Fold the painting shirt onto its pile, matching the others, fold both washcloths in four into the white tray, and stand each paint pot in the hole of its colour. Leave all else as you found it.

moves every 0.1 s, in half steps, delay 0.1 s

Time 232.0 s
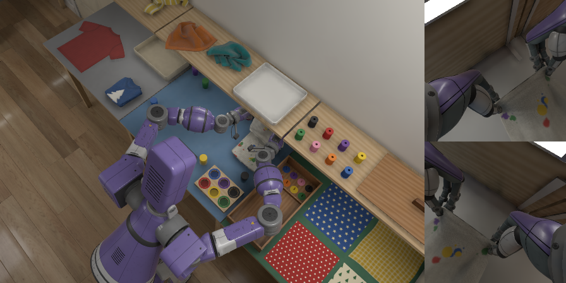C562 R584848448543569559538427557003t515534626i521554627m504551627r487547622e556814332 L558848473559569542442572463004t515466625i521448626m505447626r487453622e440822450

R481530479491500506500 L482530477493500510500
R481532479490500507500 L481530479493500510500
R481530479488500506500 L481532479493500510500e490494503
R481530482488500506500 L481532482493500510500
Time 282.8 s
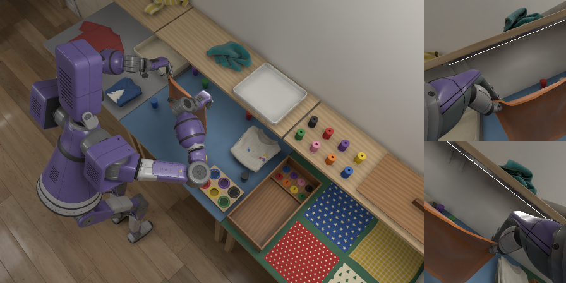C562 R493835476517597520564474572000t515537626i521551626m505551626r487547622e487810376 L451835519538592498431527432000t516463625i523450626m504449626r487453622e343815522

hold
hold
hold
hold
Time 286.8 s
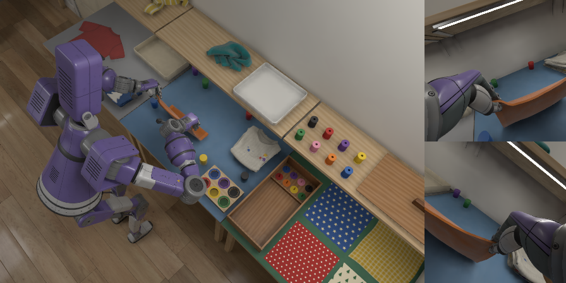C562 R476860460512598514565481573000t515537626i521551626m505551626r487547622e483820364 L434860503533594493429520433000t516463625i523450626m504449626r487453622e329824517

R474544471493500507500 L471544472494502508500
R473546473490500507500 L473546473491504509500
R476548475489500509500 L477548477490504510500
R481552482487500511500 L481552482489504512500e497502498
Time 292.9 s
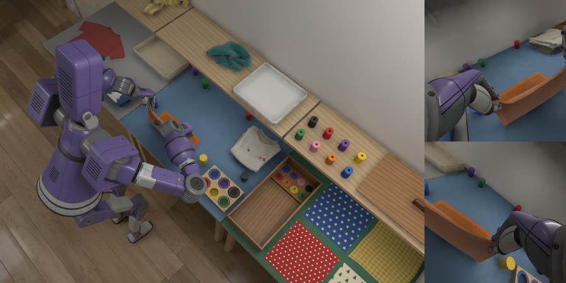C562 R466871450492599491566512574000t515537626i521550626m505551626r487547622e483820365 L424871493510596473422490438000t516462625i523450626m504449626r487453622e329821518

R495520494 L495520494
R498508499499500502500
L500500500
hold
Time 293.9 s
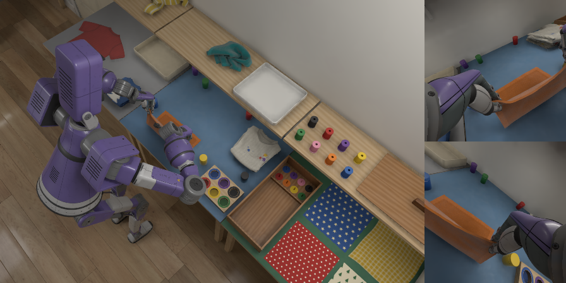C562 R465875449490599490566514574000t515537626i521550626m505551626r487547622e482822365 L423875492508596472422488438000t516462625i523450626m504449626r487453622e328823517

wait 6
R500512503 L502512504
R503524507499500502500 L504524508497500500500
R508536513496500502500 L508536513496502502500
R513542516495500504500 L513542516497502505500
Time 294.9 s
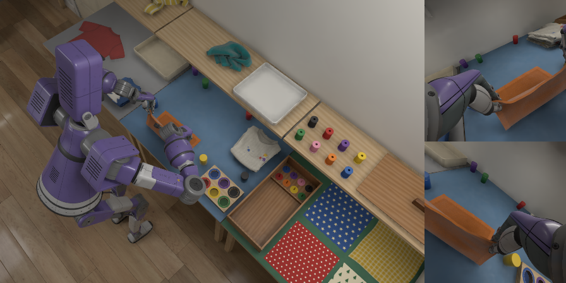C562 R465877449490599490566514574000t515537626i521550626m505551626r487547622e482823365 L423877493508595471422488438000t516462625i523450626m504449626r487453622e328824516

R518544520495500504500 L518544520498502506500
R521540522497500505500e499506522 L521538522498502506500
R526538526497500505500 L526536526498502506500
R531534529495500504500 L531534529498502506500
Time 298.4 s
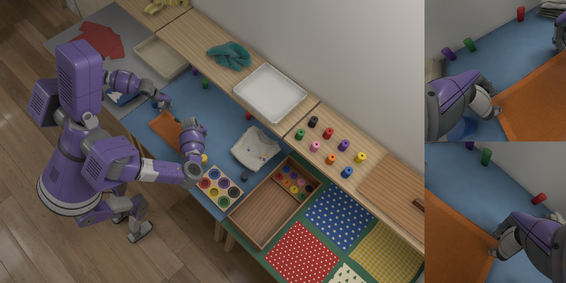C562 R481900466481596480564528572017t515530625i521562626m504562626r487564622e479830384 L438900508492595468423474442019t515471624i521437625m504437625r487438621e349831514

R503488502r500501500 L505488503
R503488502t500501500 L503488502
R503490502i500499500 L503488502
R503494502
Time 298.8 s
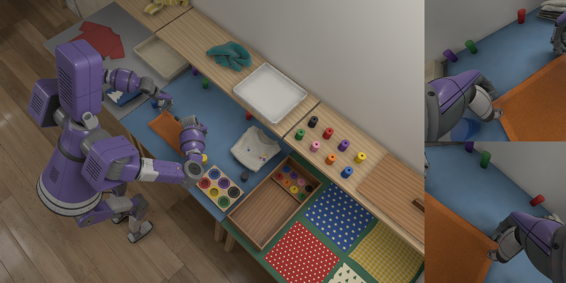C562 R481898467482596480564527572025t515527625i521567625m504567625r487567622e479829384 L438897508492595469423474442024t515473624i521433625m504434625r488433622e349830515

hold
hold
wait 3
R498502499
hold
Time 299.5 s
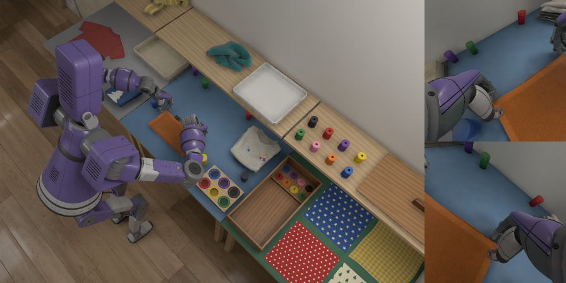C562 R482897467482596480564527572024t515527624i521566625m504567625r487567622e480829385 L439896509492595469423474441024t515473624i521433625m504434625r488433622e349829515

hold
hold
R505486493503496500500t500494500i500505500m500505500r500505500 L498490499506506499500t500506500i500494500m500494500r500494500
R508470486505490496500i500506500m500506500r500506500 L498480496512514496500
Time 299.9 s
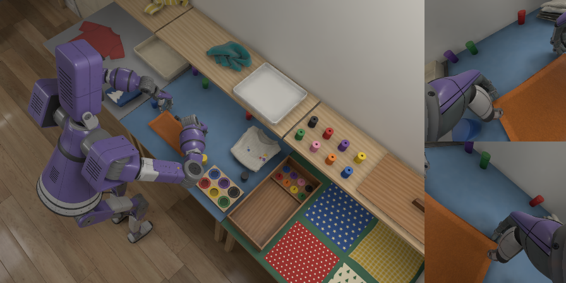C562 R482897467482596480564527572024t515527624i521566625m504567625r487567622e480829384 L439896509492595469423474442024t515473624i521433625m504434625r488433622e349829515

R512452477510484493500 L495468494516522494500
R514444470511480491500e518464444 L493464493519528494500
R516448467513478492500e516462440 L493468493522530493500
R516458467511476491500 L493480493519530494500
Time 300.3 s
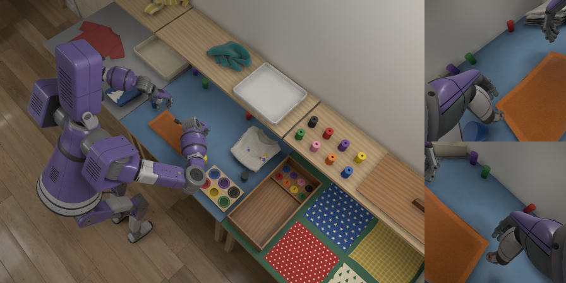C562 R484887462489598485556519581036t515522624i521572625m504572625r487573622e482824376 L438890508492598482413484453036t515478624i521428625m504428625r488427622e347827517

R516468467510474493500 L491492491513534495500
R515474469508472496500 L490496493509536494500
R516478467507472497500 L489500492506536495500
R518480468505472496500 L489500492505536496500e484482508
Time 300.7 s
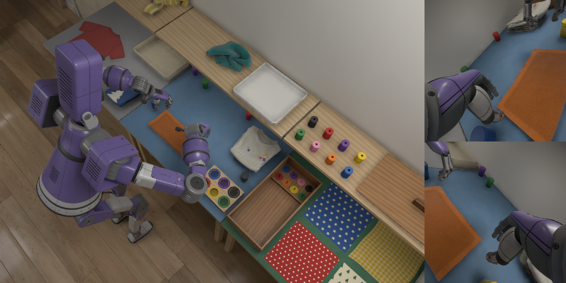C562 R488881455496599490540511591036t515522624i521572625m504572625r487573622e484818365 L436888507493600493404492474036t515478624i521428625m504428625r488427622e343825518

R518482468505472496500 L489500492503536495500e486480510
R519482467505470496500 L489500492505536493500e487482508
R516484467504472498500 L489500492506536495500
R517486466505472496500 L489500492506538495500
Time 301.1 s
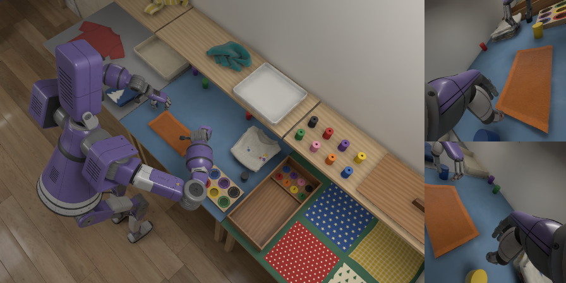C562 R492877449501600494521506598036t515522624i521572625m504573625r487573622e483812356 L433888505496600499400496499036t515478624i521428625m504428625r488427622e340821519

R516492467507472497500 L487500494505536496500
R516494467507470497500 L487500494505536493500
R516496467505470496500 L487500494505536493500
R516498467505470496500 L487502494503534495500
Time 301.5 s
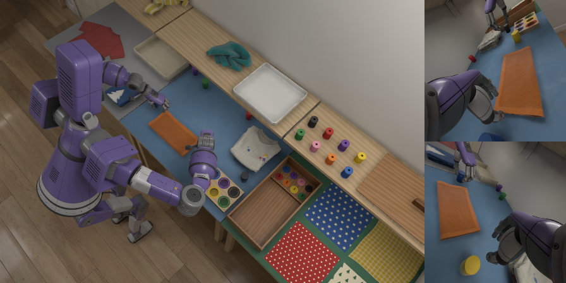C562 R495875442504600499501501600036t515522624i521572625m504573625r487573622e482808349 L431888504500600503403500525036t515478624i521428625m504428625r488427622e338818520

R516498467506468499500 L491502496502532497500
R517500466504464501500 L492506494500530497500
R514500466503462502500 L491512496498528496500
R514500466503462502500 L491516496496528495500
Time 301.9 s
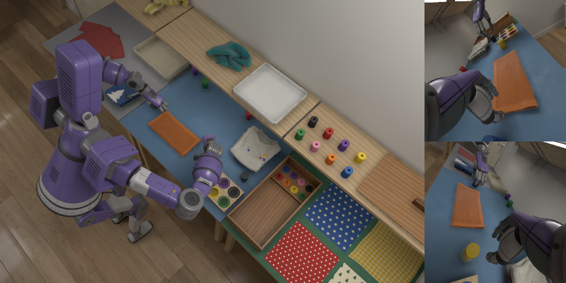C562 R498875435504600503478498597036t515522624i521572625m504573625r487573622e481806345 L429889503504600504411502545036t515478624i521428625m504428625r488427622e338817521

R513500468506464502500 L492518497496528495500
R514500466506464502500 L492518497496528495500
R513500472504468501500 L492518497498524496500
R510500480503474500500 L494514498500518497500
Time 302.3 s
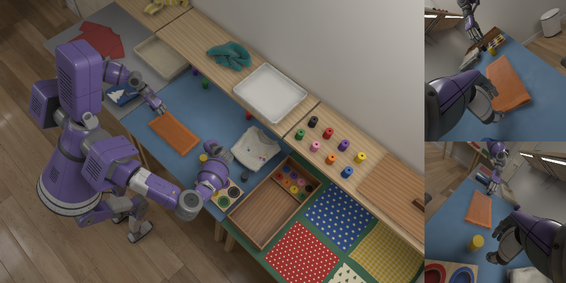C562 R501875429501600507454494589036t515522624i521572625m504573625r487573622e480806344 L428893502508600500421506562036t515478624i521428625m504428625r488427622e338819520

R503500490502486501500 L497508500501510498500
L500502500500504500500
R500500500
L500500500
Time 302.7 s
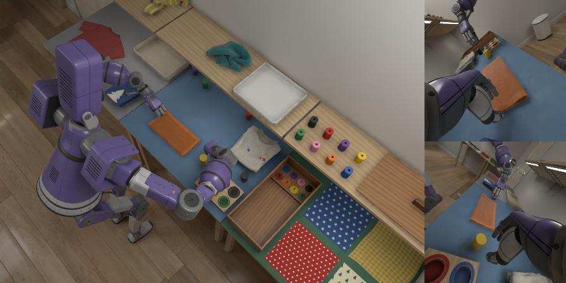C562 R501875427500600509447493584036t515522624i521572625m504573625r487573622e480807345 L427894502509600499426507567036t515478624i521428625m504428625r488427622e339821519

hold
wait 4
L497506500498500499500
L494514501495502497500e498504499
L493522503493504495500
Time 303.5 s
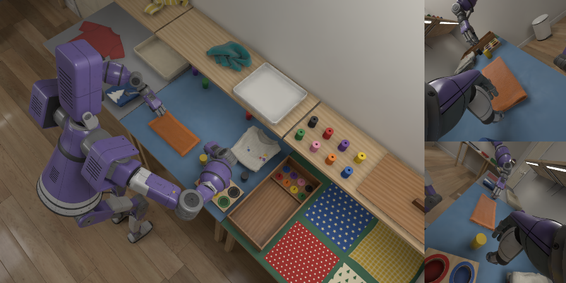C562 R501875427500600509447493584036t515522624i521572625m504573625r487573622e480807345 L427895502509600499426508567036t515478624i521428625m504428625r488427622e339821519

L495526504493504495500
L496528502493504495500
L497530500
L497526500498502499500
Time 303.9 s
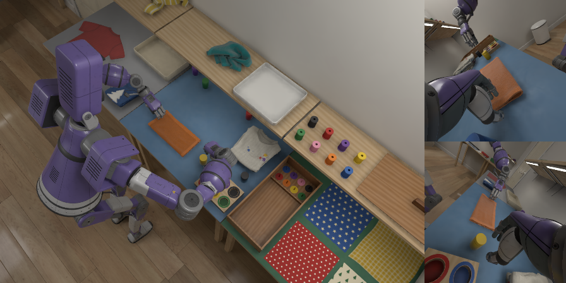C562 R501875427500600509447493584036t515522624i521572625m504573625r487573622e480807345 L426900502512599494428513568036t515478624i521428625m504428625r488427622e339824518

L500520500
L500510500
hold
hold
L501504498r500504500
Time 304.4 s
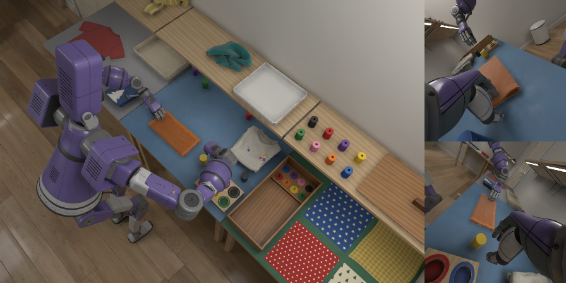C562 R501875427500600509447493584036t515522624i521572625m504573625r487573622e480807345 L426903502512599493429514569036t515479624i521428625m504428625r488427622e339827517

L504504498t500495500i500502500m500501500r500505500
L505504496t500490499i500505500m500502500
L505504496
L503504495t501487497i500507498m500504499r500502500
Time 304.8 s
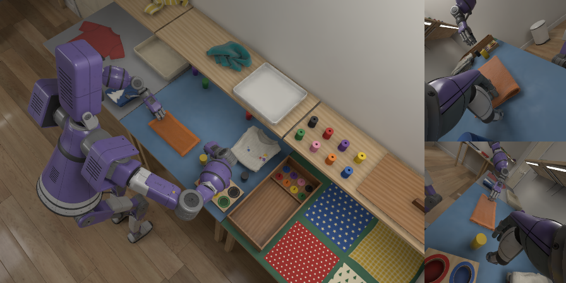C562 R501875427500600509447493584036t515522624i521572625m504573625r487573622e480807345 L427904501512599493429514569026t515471623i521431625m504430625r488432622e340827517

L503502495t501493499i500505499m500504500r500504500
L503502495t501492498i500506499m500504500
L505502496t499507502i500498501m500500501r500502500
L506502495t499504502i500501501m500503501r500505500
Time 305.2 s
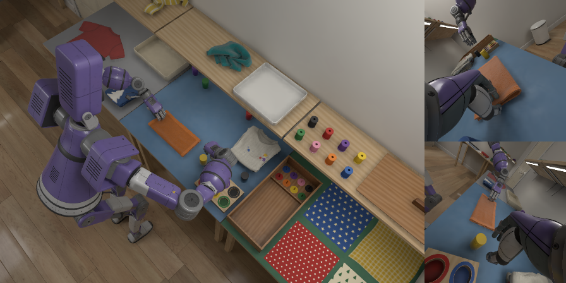C562 R501875427500600509447493584036t515522624i521572625m504573625r487573622e480807345 L427904501513599493429514569014t516464622i521436624m504435624r488436622e341827516

L507504493i500501501m500503501
Lt499499501r500505500
L502504497t500497501i500503501m500504501r500505500
Li500503501m500504501r500505500
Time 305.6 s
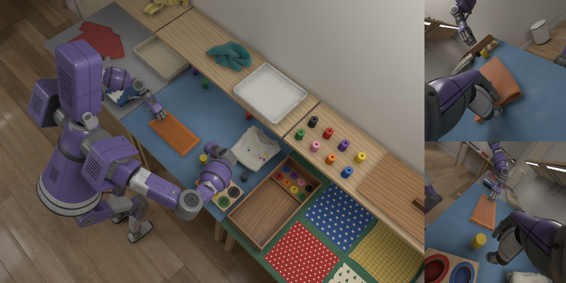C562 R501875427500600509447493584036t515522624i521572625m504573625r487573622e480807345 L428904500513599493428514569016t515468624i521438625m504438625r488440622e341827516

Lt500496500i500504500m500504500r500505500
Lt500494500i500505500m500506500r500505500
Lt500494500i500506500m500506500r500505500
Lt500494500i500506500r500505500
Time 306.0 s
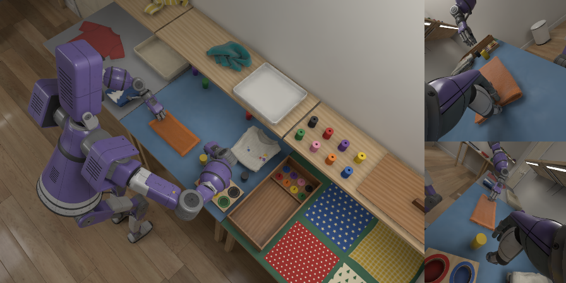C562 R501875427500600509447493584036t515522624i521572625m504573625r487573622e480807345 L429903500513599493429514569009t515466625i521441626m504443626r488446622e342827516

Lt500492499i500508499m500507499r500506500
L497508500t501496499i500509499m500507499
Li500504499m500505499
Lt501490497i499506498m500503498
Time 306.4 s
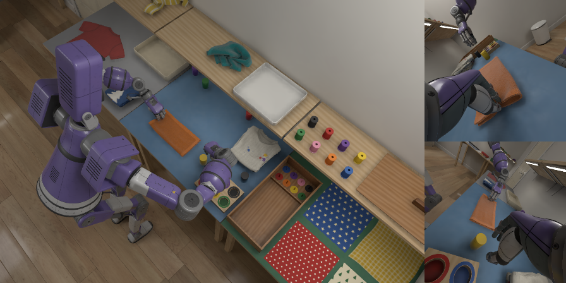C562 R501875427500600509447493584036t515522624i521572625m504573625r487573622e480807345 L429903499513599493429514569001t514463625i521447626m504447626r488452622e342827516

Lt502482495i499509497m500504498
L497502500t503478493i499511496m500505497
L500496500502500504500
L501490498504500505500i499512495m501506497
L503482495504500505500
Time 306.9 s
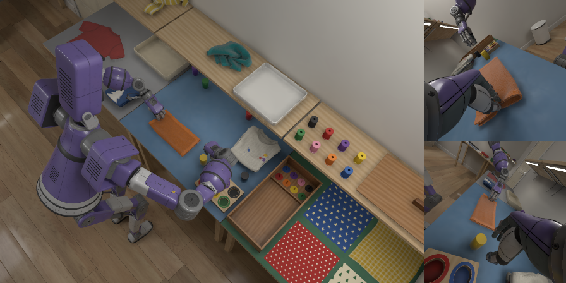C562 R501875427500600509447493584036t515522624i521572625m504573625r487573622e480807345 L429903499512599494428513569000t514460625i521446626m503448626r488453622e342827517

L505476496505500503500
L505476496505500503500
L505480496504500505500
L503484495e507482507
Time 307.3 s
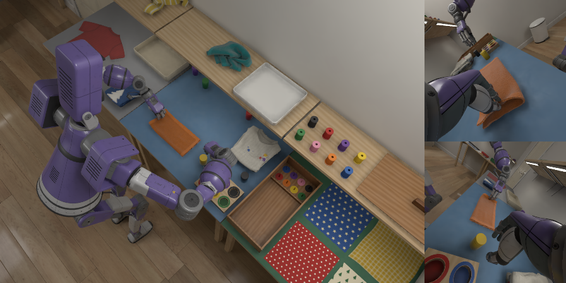C562 R501875427500600509447493584036t515522624i521572625m504573625r487573622e480807345 L430899499509600497428509569000t514460625i521446626m504448626r488453622e342824518

hold
hold
hold
hold
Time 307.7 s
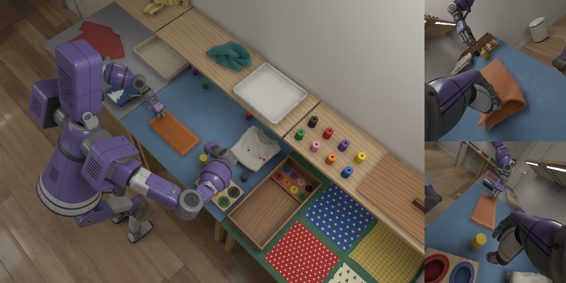C562 R501875427500600509447493584036t515522624i521572625m504573625r487573622e480807345 L430897498508600497428507569000t514460625i521446626m504448626r488453622e343822519

L497510505498500496500
L494520508496500495500
L490528510495500494500
L493526507493500493500
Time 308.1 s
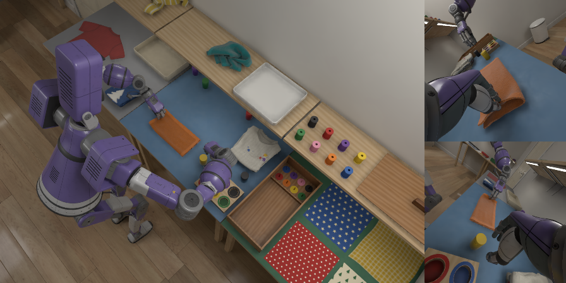C562 R501875427500600509447493584036t515522624i521572625m504573625r487573622e480807345 L429899499510599496428510569000t514460625i521446626m504448626r488453622e342823518

L499520502493500493500t502487495i499508497m500502498r499497500
L505510496493500493500t501494498i500504498m500501499r500495500
L509502491495500494500t501505499i500493500m500493500r500489500
L509502491t501501499i500500499m500498500r500494500
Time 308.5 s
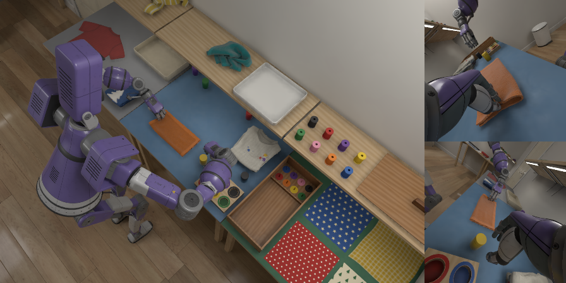C562 R501875427500600509447493584036t515522624i521572625m504573625r487573622e480807345 L429903499515598491429517568000t514460625i521445626m504447625r487450622e341827516

L509500491t501507500i500495499m500493500r500492500
L507500493502500501500t500503500i500499499m500498500r500497500
L507500493505500506500t500508500i500493500m500493500r500492500
L507502493509500509500t500511500i500489500m500489500r500491500
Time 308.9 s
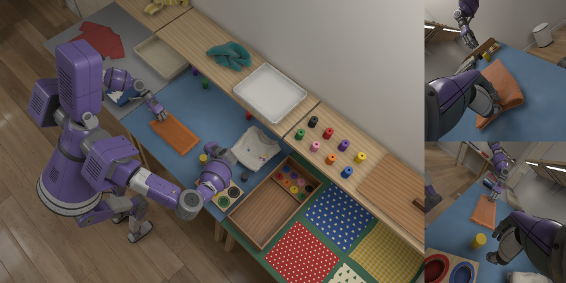C562 R501875427500600509447493584036t515522624i521572625m504573625r487573622e480807345 L431903497515598491429517568009t515465624i521442625m504441625r487441622e342828516

L506504495511500513500t500514500i500486500m500487500r500486500
L502504497511500513500t500510500i500490500m500490500r500490500
L500502500507500507500t500508500
L500502500i500497500
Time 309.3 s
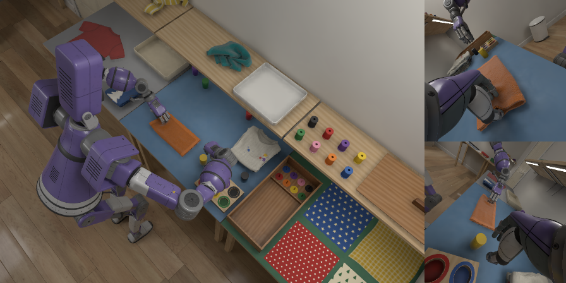C562 R502875427500600509447493584036t515522624i521572625m504573625r487573622e480807345 L432903497507600498428507569034t515477624i521429625m504429625r487428622e346826517

L500502500t500502500m500498500
hold
Lt500499500i500498501m500498501
Lr500501500
Lt500494499i500502500m500501500r500505500
Lt501492499i500504499m500502499
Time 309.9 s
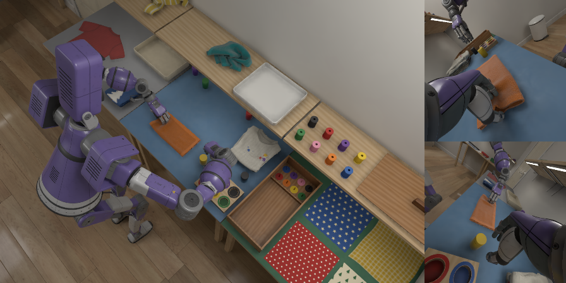C562 R501875427500600509447493584036t515522624i521572625m504573625r487573622e480807345 L432903497507600498428506569038t515480624i521426626m504426625r487427622e346825517

Lt501490499i500505499m500503499
L501502498t501488498i500507499m500504500r500502500
Lt501489498i500507499m500505500r500502500
L501500498t500491498i500507499m500505500r500503500
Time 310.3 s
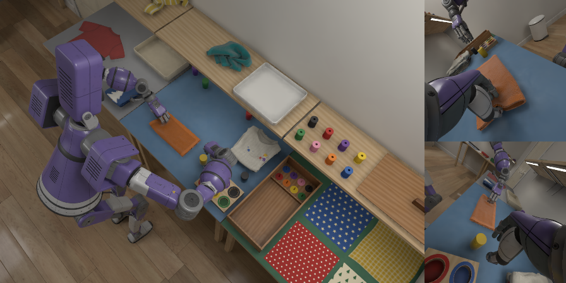C562 R501875427500600509447493584036t515522624i521572625m504573625r487573622e480807345 L432903497507600498428507569022t516468623i521432625m504430625r487432622e347826517

L501500498t500493498i500506499m500505499r500504500
L504502498t500495499i500506499m500504499r500504500
L504502498t500496499m500504499r500504500
L502500497i500504499m500503500
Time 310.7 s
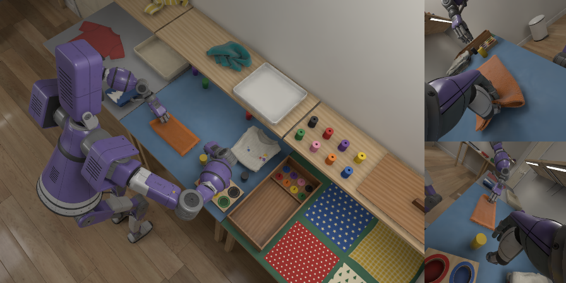C562 R501875427500600509447493584036t515522624i521572625m504573625r487573622e480807345 L432903496507600498428506569008t516460621i521439624m504436624r487437622e347826517

L501500498t500496499i500504499m500503500r500503500
L501500498
L504502498m500502500r500502500
Lt500496499i499503500m500502500r500502500
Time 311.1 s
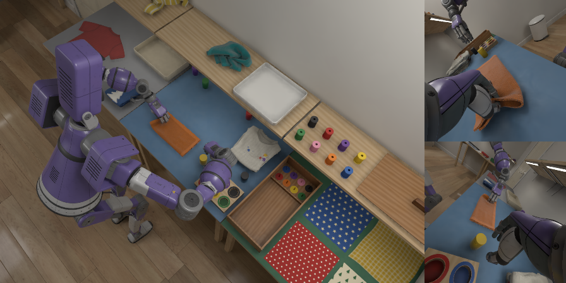C562 R501875427500600509447493584036t515522624i521572625m504573625r487573622e480807345 L433903496507600498428506569004t516459621i521441623m504439624r487440622e347826517

L502500497i499504500
L501500498t500495499m500502500
Li500504499m500502500r500502500
Lt501494499i500505499m500502500
Lt501493498m500503500r500502500
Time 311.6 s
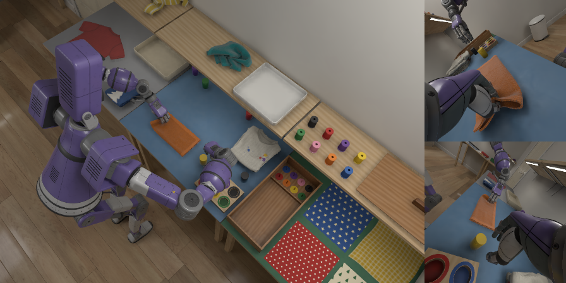C562 R501875427500600509447493584036t515522624i521572625m504573625r487573622e480807345 L433903495507600498428506569002t516458622i521442624m504441624r487442622e348826517

Lr500502500
Lt501492497i500506498m500503499r500502500
Li500507498m500503499r500502500
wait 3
L501492498502500501500t500491497r500501500e504488505
L502482497e504482508
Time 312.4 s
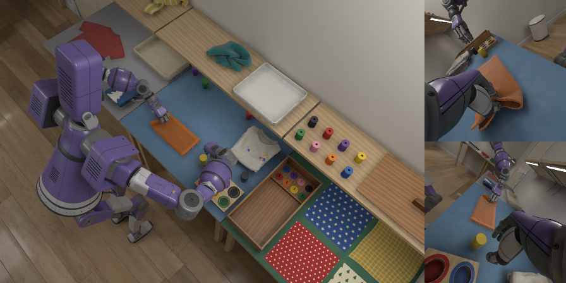C562 R501875427500600509447493584036t515522624i521572625m504573625r487573622e480807345 L433903495507600499428506569000t516458622i521443625m504443624r487445622e348825517

L507470493502500501500
L510464490500500503500m500502499
L514460488502500504500i500508498
L514462488
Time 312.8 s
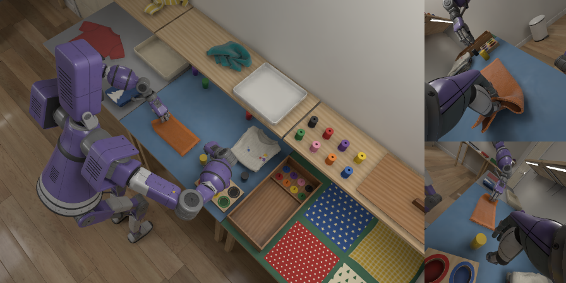C562 R501875427500600509447493584036t515522624i521572625m504573625r487573622e480807345 L434897494506600499428504569000t516457622i521442625m504444624r487446622e349822519

L516464484503500502500r500501500
L516464484505500503500t500491497m500502500
L518464481505500506500
L518466481505500506500i499508497
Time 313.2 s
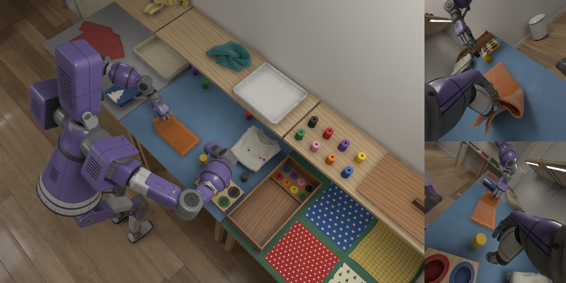C562 R501875427500600509447493584036t515522624i521572625m504573625r487573622e480807345 L438889491503600503428501569000t516458622i521443625m504445624r487447622e351818520

L519472484t500490497m501502500r500501500
L514480488503500502500
L507490493i499509497m500503499
Lt500490496r500501500
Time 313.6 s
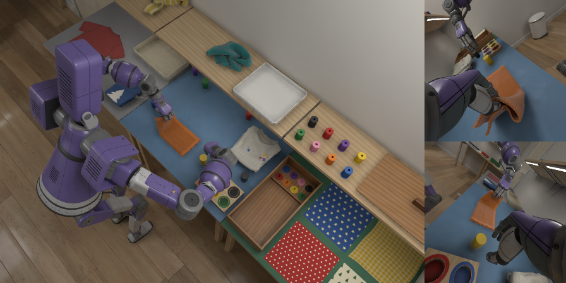C562 R501875427500600509447493584036t515522624i521572625m504573625r487573622e480807345 L441884488500600505428497569000t516457623i521442625m504445625r487448622e356815521

hold
Lr500501500
hold
L503498500
L509492491500500503500e513490502
L516484484502500504500
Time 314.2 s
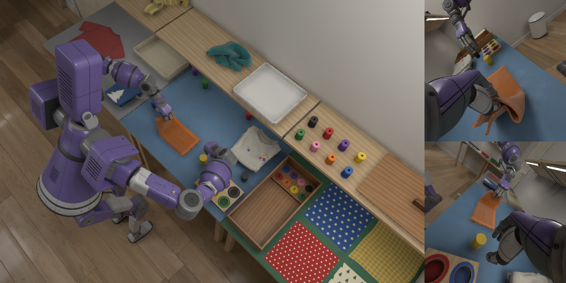C562 R501875427500600509447493584036t515522624i521572625m504573625r487573622e480807345 L441884487500600505428496569000t516457623i521443626m504445624r487449622e357815521

L526478474504500505500
L533476467505500506500
L537484462507500507500
L538494463507500507500
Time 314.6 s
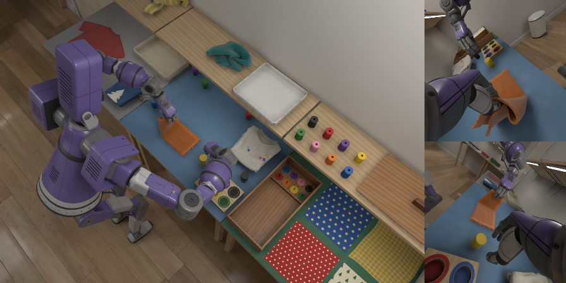C562 R501875427500600509447493584036t515522624i521572625m504573625r487573622e480807345 L446880482496600508428492569000t516457623i521443626m504445624r487449622e363813520

L539502462507500507500
L541506460507500507500
L539512462508500506500t501489496m501503499e561496472
L538516463508500506500
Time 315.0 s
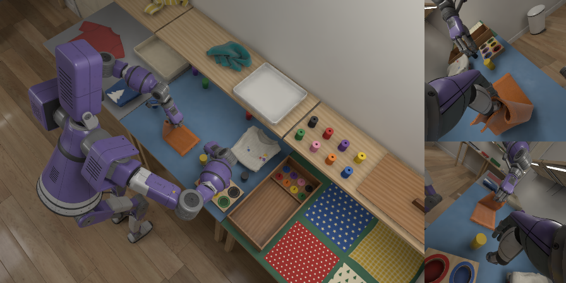C562 R501875427500600509447493584036t515522624i521572625m504573625r487573622e480807345 L454880474491599513429484568000t516457623i521443626m504445624r487449622e376813516

L537520465508500506500
L534528466505500506500i500510497
L532534469505500506500m500504499
L531536470505500506500r500501500
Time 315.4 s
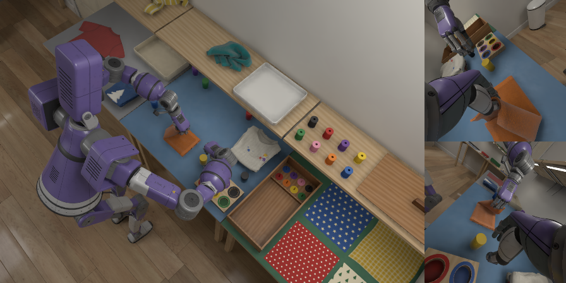C562 R501875427500600509447493584036t515522624i521572625m504573625r487573622e480807345 L462886467485597519430477567000t516457623i521443626m504445625r487449622e390814507

L531538470507500507500i499510496
L528538471508500506500t500488495
L523532477507500505500i499510496
L516522484503500502500
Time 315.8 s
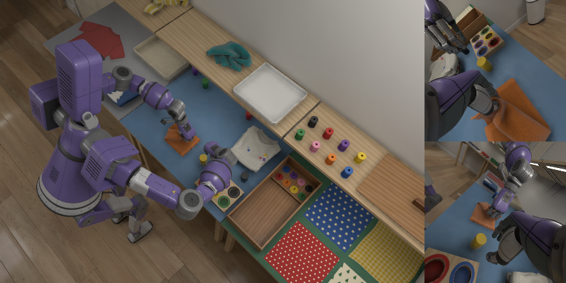C562 R501875427500600509447493584036t515522624i521572625m504573625r487573622e480807345 L467893462481596523431471566000t516457623i521443626m504446625r487450622e397817499

L509514491502500501500
hold
hold
hold
hold
